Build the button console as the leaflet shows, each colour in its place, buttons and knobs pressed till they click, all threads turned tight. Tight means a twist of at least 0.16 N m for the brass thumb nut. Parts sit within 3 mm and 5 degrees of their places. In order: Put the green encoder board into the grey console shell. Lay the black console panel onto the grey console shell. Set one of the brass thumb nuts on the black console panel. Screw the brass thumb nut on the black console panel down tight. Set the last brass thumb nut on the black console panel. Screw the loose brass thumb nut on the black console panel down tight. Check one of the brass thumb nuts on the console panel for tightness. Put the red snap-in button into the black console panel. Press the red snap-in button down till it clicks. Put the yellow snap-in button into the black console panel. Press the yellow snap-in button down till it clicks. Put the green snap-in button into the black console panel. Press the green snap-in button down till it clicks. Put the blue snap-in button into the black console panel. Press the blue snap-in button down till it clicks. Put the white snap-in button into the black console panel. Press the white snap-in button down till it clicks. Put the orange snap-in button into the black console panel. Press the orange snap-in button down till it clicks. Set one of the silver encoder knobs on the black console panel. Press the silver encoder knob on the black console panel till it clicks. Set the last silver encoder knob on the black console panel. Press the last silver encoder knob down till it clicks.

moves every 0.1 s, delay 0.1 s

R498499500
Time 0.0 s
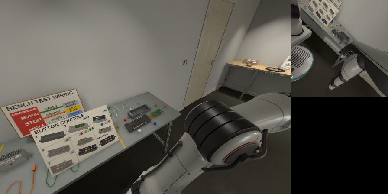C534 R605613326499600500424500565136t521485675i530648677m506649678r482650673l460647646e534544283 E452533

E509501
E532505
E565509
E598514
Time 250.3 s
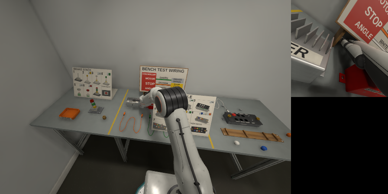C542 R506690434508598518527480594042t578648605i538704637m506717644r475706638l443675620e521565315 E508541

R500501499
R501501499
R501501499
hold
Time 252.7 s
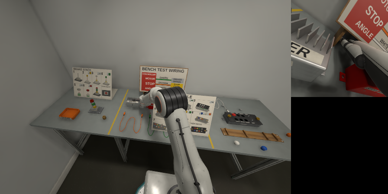C542 R505690433508598516528482594042t578648605i538704637m506719644r475706638l443675620e521564315 E508541

R500499493
R500499495498501500500
R500500495i499499502
hold
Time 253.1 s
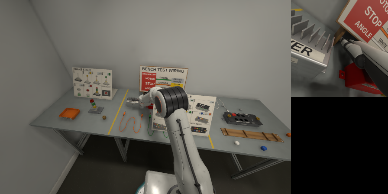C542 R505690430509599514529484594042t578648605i538704637m505718645r475706638l443675620e520563314 E508541

R501500497m502498502
Ri499500500
hold
hold
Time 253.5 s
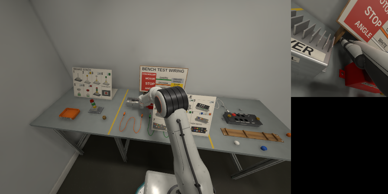C542 R505689430509599514529484594042t578648605i538705637m506718645r475706638l443675620e520563313 E508541

R501499498499500501500m502499501
R500499497498500501500
R500498496497501501500
R500497495497501502500
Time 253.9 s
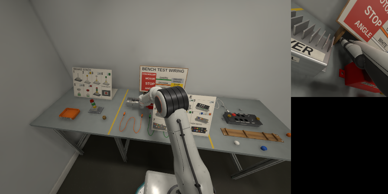C542 R505689429508599513529485594042t578648605i538705636m506718645r475706638l443675620e520563313 E508541

R500497494497501502500
R500497494497501501500i498498502
R499497494
R499497494498500501500i498497502
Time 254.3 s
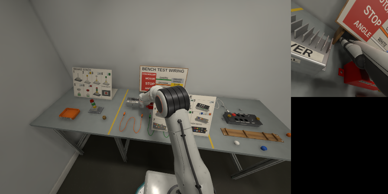C542 R504688428507599510531489594043t578648605i539705636m506718644r475706638l443675620e521562312 E508541

R499498494498501501500i498497503
R499498494498501501500
R499499494i498497503
R499499494498501501500
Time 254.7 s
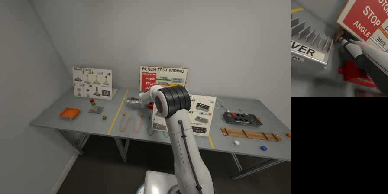C542 R503687425506600508532491594041t578648605i538703638m506717645r475706638l443675620e521561311 E508541

R499498494
R498498494498501501500i498499501
R498498494498501502500m502500501
R498498494i498500501
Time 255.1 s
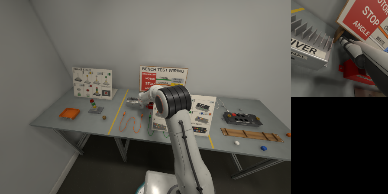C542 R503687423505600506533493594040t578648605i538702639m506717645r475706638l443675620e520560310 E508541

R498498494498501501500
R497498495497501501500m502499501
R497498496497501501500i497500501m502500500
R497498495497501501500m502499501
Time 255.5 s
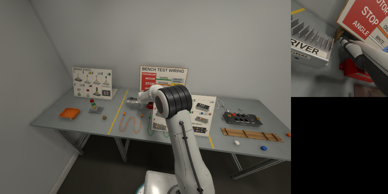C542 R501686421504600504534495594042t578648605i538703639m506720643r475706638l443675620e520559309 E508541

R497497495497501501500i498499501m502498502
R497497495497501501500i498498502
R497497496497501501500t502499500m502496504
R497497496497501501500i498500500m502496505
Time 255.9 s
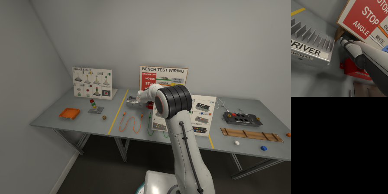C542 R500685420503600501536498593042t578648605i538703639m506719643r475706638l443675620e520558309 E508541

R497497496497502501500i498500499
R497497496497502501500
R497497496497501501500i498501499m502496504
R496497497497501501500i498500500
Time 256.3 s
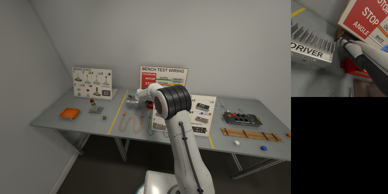C542 R498684418502600497539502592042t579647605i537702638m506718645r475706638l443675620e519558308 E508541

R496497497497502501500i499500500
R497497497496502501500i499500499
R497497497496501501500
R497497497497501501500i499500500
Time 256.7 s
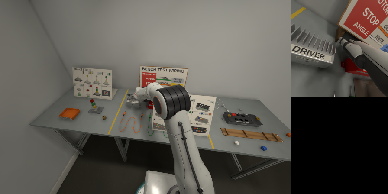C542 R496682417501600493541505591042t579647605i537703638m506717645r475706638l443675620e519559308 E508541

R497497496497502501500i500499502m502498502
R497496497496502501500
R497496497496502501500i500500501
R497496497496502501500i500501500m501498503
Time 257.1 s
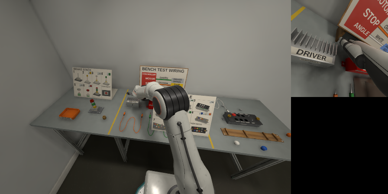C542 R494681416500599489544509589041t579647605i537703638m507717645r475706638l443675620e518559309 E508541

R497496498496501501500m500498503
R498497498497501501500m500499502
R499498498498501501500
Rm500498503
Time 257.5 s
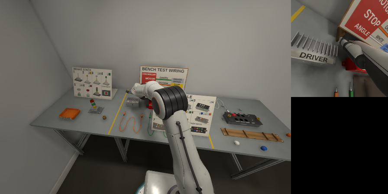C542 R493679415499599485546513588043t579647605i538704638m507718645r475706638l443675620e517560309 E508541

Ri500496504m500498502
Rm500497503
Ri500498501
Ri500501497
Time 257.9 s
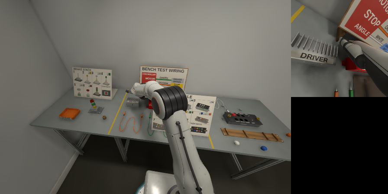C542 R493679415499599485546514588041t579647605i538702640m507718645r475706638l443675620e517560309 E508541

Ri500503495
Rm500498502
Ri500501499
Ri500500501
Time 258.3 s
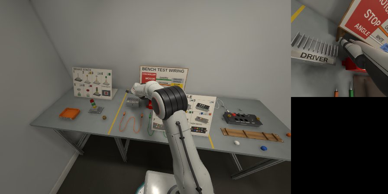C542 R493679415499599485546514588042t579647605i538704636m507718645r475706638l443675620e517560309 E508541

R499497498498501501500m500499501
R498496498496502501500
R498495498496502501500
R498495498497502501500
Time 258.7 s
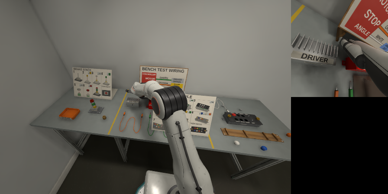C542 R492679415499598482547516587042t579647605i538704637m506718645r475706638l443675620e517561310 E508541

R498495498497502501500
R498495499496502502500
R498495499496502502500m499499501
R498495499496502501500
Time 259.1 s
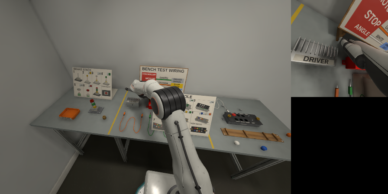C542 R491677414497597478550521584042t579647605i538704637m506718645r475706638l443675620e517562311 E508541

R497495499496501501500
R498495499497501502500
R498495499497502502500
R498495499496502502500m501499501
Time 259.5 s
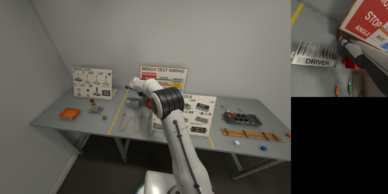C542 R489675414495596473551526582042t579647605i538704637m505717645r475706638l443675620e517564312 E508541

R498494499496502502500
R498494499496502502500
R498495499496501502500m501499502
R499495499496501502500
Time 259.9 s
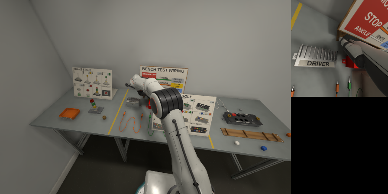C542 R488673414492594468553531579042t579647605i538704637m506717645r475706638l443675620e516566314 E508541

R499494499496501502500m501499502
R498495499496501502500
R499495500496501502500m500500501
R499495500496501503500m500501499
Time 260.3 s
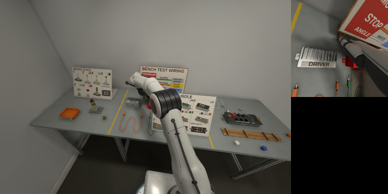C542 R487670413489592463554537576042t579647605i538704637m506718645r475706638l443675620e516568316 E508541

R499494499496501503500m500501499
R500494499496501502500
R500495499496501502500
R500494499496500503500m501498502
